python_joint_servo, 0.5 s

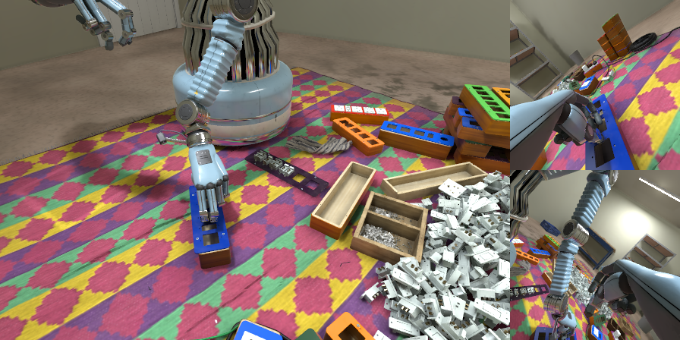R joints 94 70 -100 104 -1 32 49, 500 -18 438, 0 32 -95, -17 94 31, 30, tips 16 66 127, 25 112 127, 6 112 128, -9 62 72, -20 60 63. L joints 48 4 -15 26 -67 -43 126, 570 218 74, 0 -2 -100, -71 -70 1, 19, tips 16 -70 126, 26 -105 127, 7 -105 127, -9 -63 71, -20 -60 63. Torso joints 8. Camera 994 545 591, -73 -33 -60, -41 91 0
right.servo_j([1.636, 1.229, -1.751, 1.822, -0.009, 0.557, 0.847])
right.gripper.move(0.030)
right.move_thumb(0.016, 0.066, 0.127)
right.move_index(0.025, 0.112, 0.127)
right.move_middle(0.006, 0.112, 0.128)
right.move_ring(-0.009, 0.062, 0.072)
right.move_little(-0.020, 0.060, 0.063)
left.servo_j([0.842, 0.079, -0.256, 0.458, -1.173, -0.756, 2.200])
left.gripper.move(0.019)
left.move_thumb(0.016, -0.070, 0.126)
left.move_index(0.026, -0.105, 0.127)
left.move_middle(0.007, -0.105, 0.127)
left.move_ring(-0.009, -0.063, 0.071)
left.move_little(-0.020, -0.060, 0.063)
torso.move(0.008)

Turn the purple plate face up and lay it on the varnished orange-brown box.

right.move_index(0.025, 0.113, 0.128)
right.move_ring(-0.009, 0.063, 0.072)
left.servo_j([0.651, 0.086, -0.185, 0.914, -1.025, -0.841, 1.833])
left.gripper.move(0.017)
left.move_thumb(0.016, -0.072, 0.126)
left.move_middle(0.007, -0.106, 0.128)
left.move_ring(-0.009, -0.063, 0.072)
